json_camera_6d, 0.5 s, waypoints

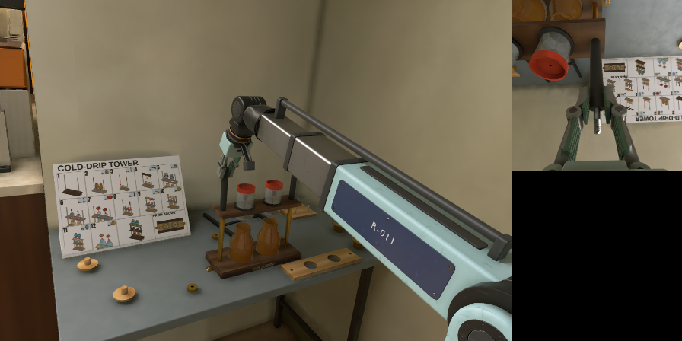R -88 4 1071, -31 69 65, -86 9 -50, 18. Camera 1433, 9 -95 -32
{"arm": {"position": [-0.088, 0.004, 1.071], "rotation": [0.404, 0.720, -0.564, -0.860, 0.087, -0.504], "gripper": 0.018}}

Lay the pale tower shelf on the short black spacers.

{"arm": {"position": [-0.087, -0.006, 1.068], "rotation": [0.405, 0.719, -0.565, -0.859, 0.087, -0.504], "gripper": 0.031}}
